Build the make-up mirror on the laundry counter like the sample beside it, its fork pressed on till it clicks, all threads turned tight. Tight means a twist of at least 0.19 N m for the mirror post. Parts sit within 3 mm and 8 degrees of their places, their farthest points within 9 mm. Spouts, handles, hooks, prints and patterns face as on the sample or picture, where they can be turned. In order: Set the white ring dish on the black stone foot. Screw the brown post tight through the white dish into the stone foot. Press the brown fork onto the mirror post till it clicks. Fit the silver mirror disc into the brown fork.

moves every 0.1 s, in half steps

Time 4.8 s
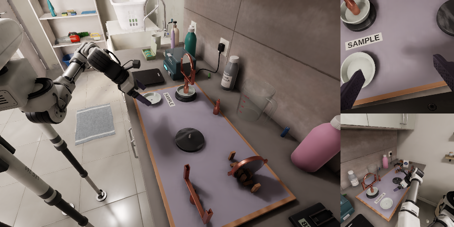C542 R469607403560578520531501405110e385584461

R504532610500496494500
R501532609500496494500
R498532606503496495500
R499538582503496495500
R501546548
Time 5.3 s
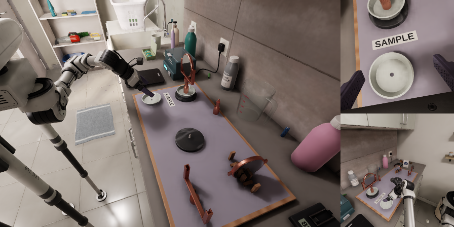C542 R468615427562575522533500406110e363602464

R500538519
R499520504500500500500
R500504500
hold
hold
hold
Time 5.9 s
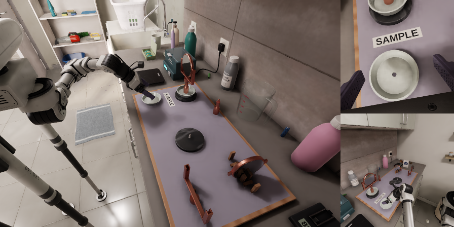C542 R468620430562575522534500406110e361606464

R500514506
R502530514
R505546522
R505552522
R501548516
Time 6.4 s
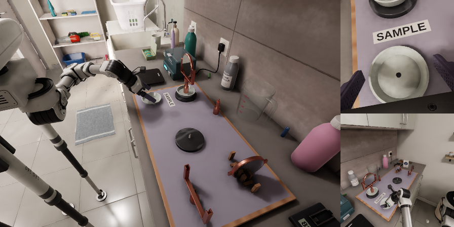C542 R469630434562575522534500406110e358612463

R501538508
R499522503
hold
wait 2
R502502499
R502506499
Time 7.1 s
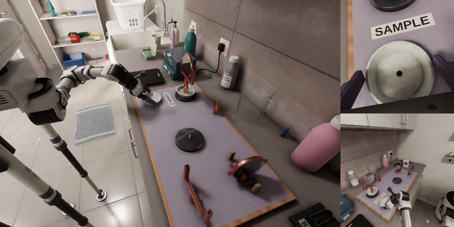C542 R469634434562575523534500406110e356615462

R502510499
R500512500
hold
hold
hold
R500500500498500501486
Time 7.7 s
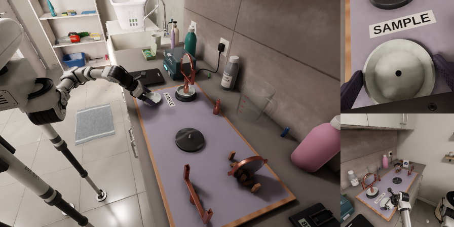C542 R469636434562575523534500406110e356616462

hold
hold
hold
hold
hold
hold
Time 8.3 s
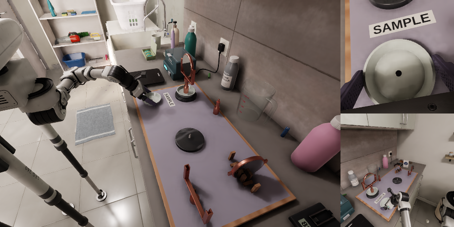C542 R469636434562575522534500406105e356617462

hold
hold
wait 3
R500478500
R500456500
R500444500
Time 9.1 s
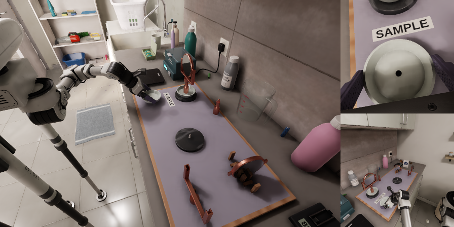C542 R469630434562575522534500406106e357614462

R500448500
R500468500
R500488500
hold
hold
B502500496
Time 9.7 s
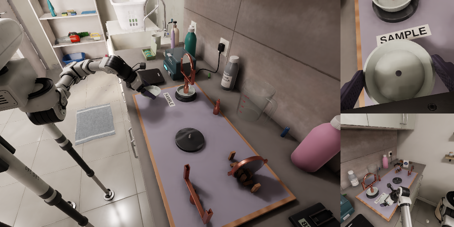C542 R469624434562575522534499406105e358610463

B507501484
B514502467
B521503451
B526503440
B529503433
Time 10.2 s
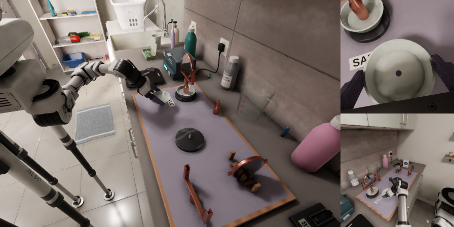C542 R482624421564575515524499403105e379610460

B530503432
B528504436
B524503445
B517502459
B510501476
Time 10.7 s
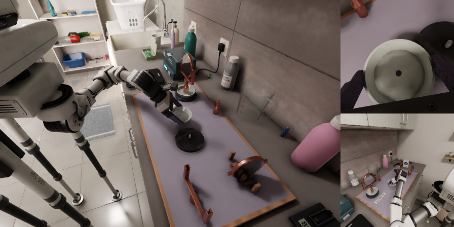C542 R507625387566575500501500400105e412610451

R498498501499500498500
hold
R498498501
hold
hold
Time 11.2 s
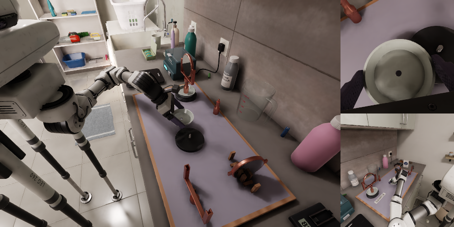C542 R508624385566575499499499400105e413610450

hold
hold
R506494486
R513488469
R520482445
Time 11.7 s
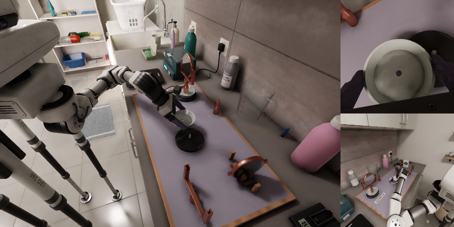C542 R510623380566575499500499400105e417608449

R526478431
R530484423
R528496430
R518514452
R508526479
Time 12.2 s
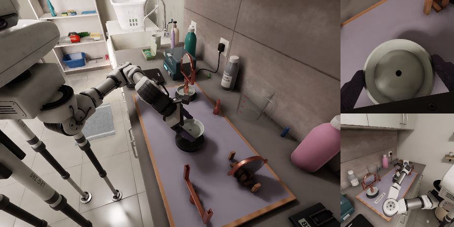C542 R516622365566575499500499400105e436601442

R501522496
hold
hold
hold
R500502500
R499504498
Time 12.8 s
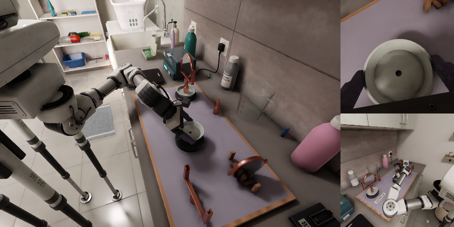C542 R516624364566575499499499400105e436603442

R499508496
R499510496
R500512500
R500512500
R500510500
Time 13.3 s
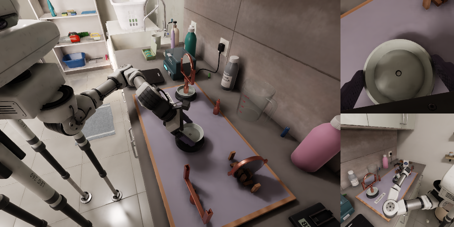C542 R516627364566575499499499400105e436604442

R500510500
R500510500
R500510500
R500510500
R498512501
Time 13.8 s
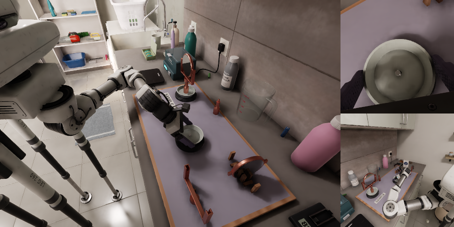C542 R516630364566575499499499400105e436606442

R498512501
R500510500
R500510500
R500500500
hold
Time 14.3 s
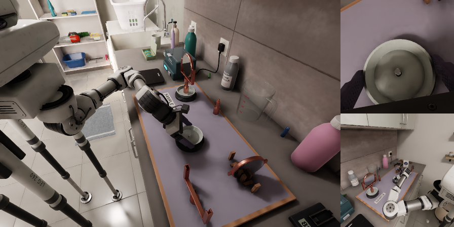C542 R516631364567575499499499400105e436606443

hold
hold
hold
hold
R500500500500500500510
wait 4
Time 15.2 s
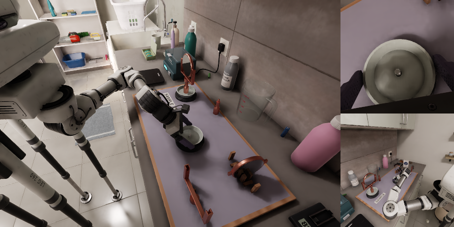C542 R516631364566575499499499400110e436606443

hold
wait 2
R503478501
R507456508497496505460
R524442528490484514460
R543444549481472525460
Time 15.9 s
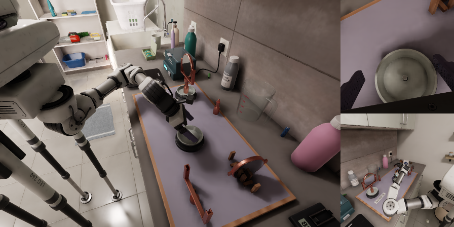C542 R519622368562579500507495400110e437602442

R560456569475462533500
R569470577474456538460
R570478580477452539462
R570480580479450540500
R569480583483448539500
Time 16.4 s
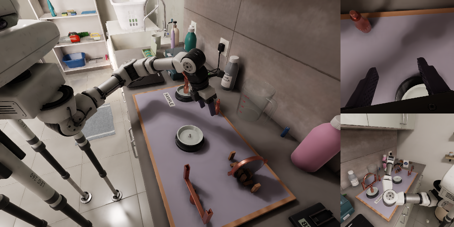C542 R536615388531595499549483414056e447595436

R569482583488448540500e554438447
R567484577493450536500e555426436
R564486574496452533500e560432424
R548510558500462525500e554468434
R532542540501474516500
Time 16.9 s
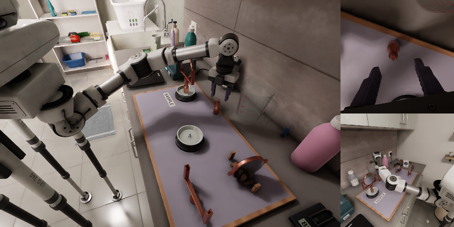C542 R550614405502600499581498441053e462581420

R517568522503486510500
R507576510
R501570502
R499560503
R500538500
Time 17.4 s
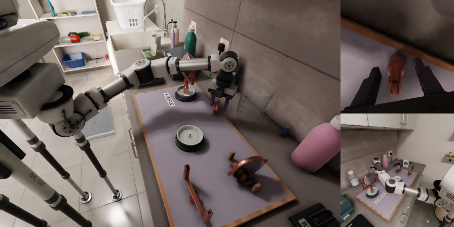C542 R551631407500600500583501444053e464589420

R500516500
R500502500
hold
R500500500
R497506499
R491512497497500499486
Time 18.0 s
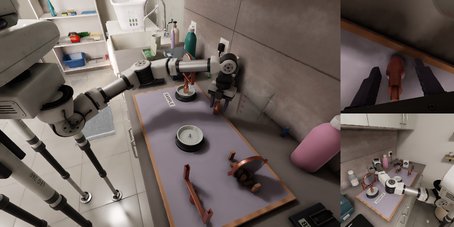C542 R551632407500600500583500444053e463590421

R491516499
R496518499
R500514500
hold
hold
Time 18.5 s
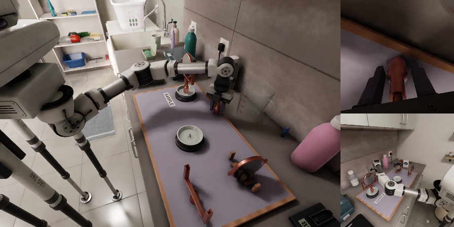C542 R550636407500600499583499444039e462592423

R500500500500500500478
hold
hold
hold
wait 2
R497480497500498500500
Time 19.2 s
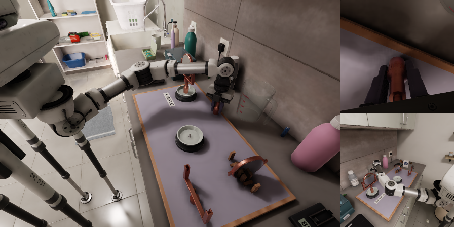C542 R550636407500600499583499444027e462592423

R491460490500494500500
R473448469500478500500
R453452444500462500500
R437462428501452502500e469466521
R431474421501446502500e468456517
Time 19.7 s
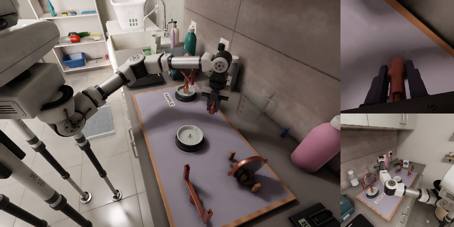C542 R540625395501600500595499469027e457585426

R427480416499444503500e471460514
R427482416499444503500
R427480418499444503500
R429482418501444502500
R431488417501444502500
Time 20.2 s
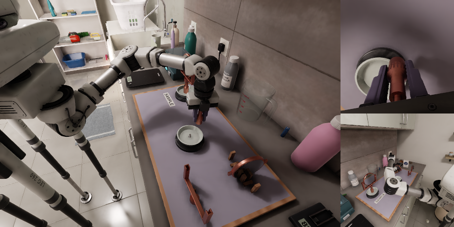C542 R522620373501600501598499518027e451576428

R436498424499448503500
R456518449499464503500
R479532475498482501500
R494526494
R499510498
